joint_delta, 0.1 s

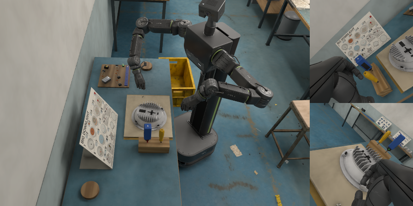R joints 78 54 -106 103 114 -37 -49, 442 -132 99, -9 9 -99, 18 98 7, 6, tips 14 26 90, 15 53 92, 5 36 63, -8 34 56, -18 33 50. L joints 131 93 -117 127 90 -66 11, 419 327 321, 0 0 -100, -91 42 0, 25, tips 13 -13 105, 13 -65 105, 5 -36 63, -8 -34 55, -18 -33 50. Torso joints 788. Base. Camera 1116 1035 1410, -38 -56 -74, -86 51 5

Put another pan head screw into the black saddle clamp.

R517516453536417589669499t500500500i500500500m500500500r500500500l500500500 L500500500500500500500501t500500500m499500500r500501500l500500500 B500500500
